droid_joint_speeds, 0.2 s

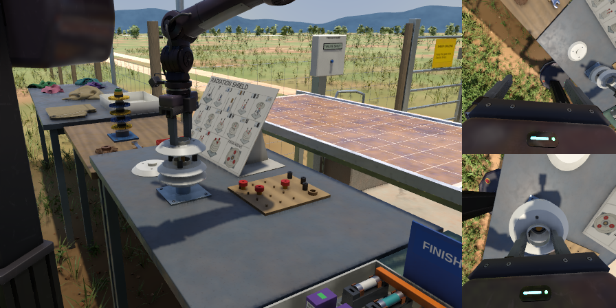R joints 87 40 -112 120 -70 -13 88, 354 -137 163, 0 0 -100, 98 -18 0, 50. L joints -25 136 32 105 -76 38 133, 462 317 443, 0 0 -100, 0 -100 0, 110. Torso joints 911. Base. Camera -511 -593 440, 89 32 -32, 34 -94 0

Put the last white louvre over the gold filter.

[-0.02, -0.01, -0.01, -0.02, 0.02, -0.02, -0.02, 0.58, 0.00, 0.00, 0.00, 0.00, 0.00, 0.00, 0.00, 0.00, 0.000, 0.000, 0.000, 0.00]
